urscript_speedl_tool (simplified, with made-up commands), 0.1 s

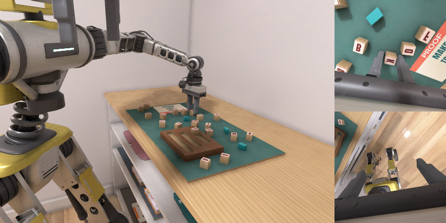R -110 4 360, 0 100 0, -26 0 -97, 110. L 121 332 965, 0 100 0, -57 0 82, 29. Base. Camera 365, 1 33 94, 100 -2 0

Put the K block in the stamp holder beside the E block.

right: speedl(in_tool([0.000, 0.000, 0.000, 0.00, 0.00, 0.00]), a=5)
right: rq_move(0)
left: speedl(in_tool([0.000, 0.000, 0.000, 0.00, 0.00, 0.00]), a=5)
left: rq_move(255)
set_base([0.000, 0.000, 0.00])
